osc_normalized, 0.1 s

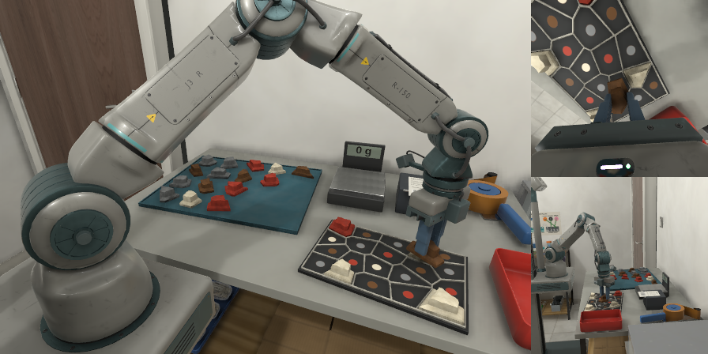R 392 -475 72, 0 0 -100, 79 -61 0, 26. Base. Camera -179 -363 455, 84 33 -43, 36 -93 -1

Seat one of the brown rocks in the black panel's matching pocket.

[0.002, 0.000, -0.040, 0.000, 0.000, 0.000, 0.70, 0.000, 0.000, 0.000]
